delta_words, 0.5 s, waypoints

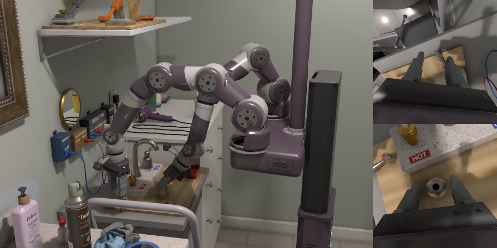R -104 725 1578, -57 77 28, 43 -2 90, 62. L -257 674 1422, 0 100 7, -71 -5 70, 46. Base. Camera 782, 0 29 96, 100 1 0

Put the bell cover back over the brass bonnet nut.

R left 1 down 12 away 2 tipaway 0 close 35 L right 1 away 1 tipaway 4 ccw 48 tipright 5 B500500500
